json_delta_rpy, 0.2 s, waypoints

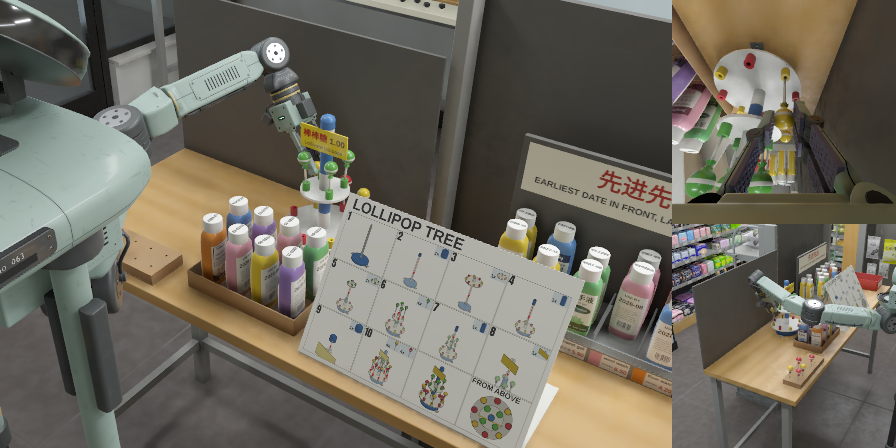R 855 -40 154, -6 -52 -85, 100 -6 -3, 23. Base. Camera -383 -745 946, 74 39 -55, 49 -87 4

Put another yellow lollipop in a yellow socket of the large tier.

{"arm": {"position": {"x": 0.5, "y": 0.1, "z": -5.0}, "rotation": {"roll": -1.3, "pitch": 0.6, "yaw": -1.5}, "grip": 0.13}, "base": {"forward": -0.1, "left": 0.0, "turn_left": 0.0}}
